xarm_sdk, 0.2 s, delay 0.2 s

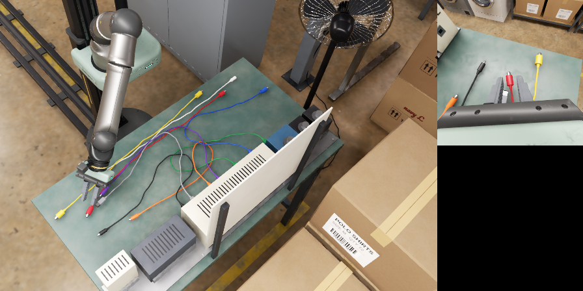R 527 -436 965, 28 -61 -74, -91 -41 0, 26. Camera 1180 -584 2336, -33 39 -86, 68 73 7
arm.set_servo_cartesian([526.6, -435.5, 965.1, -179.8, -41.9, -65.7])
arm.set_gripper_position(200)

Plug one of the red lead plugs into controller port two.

arm.set_servo_cartesian([532.9, -443.5, 932.0, -179.9, -41.9, -60.8])
